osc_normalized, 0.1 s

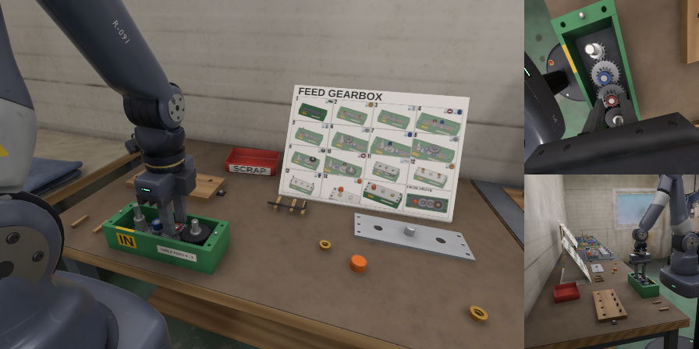R 320 -9 68, 0 0 -100, 100 0 0, 29. Base. Camera -19 -273 394, 85 24 -48, 28 -96 2

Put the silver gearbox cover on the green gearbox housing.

[0.006, -0.023, 0.090, 0.000, 0.000, 0.021, 0.48, 0.000, 0.000, 0.000]
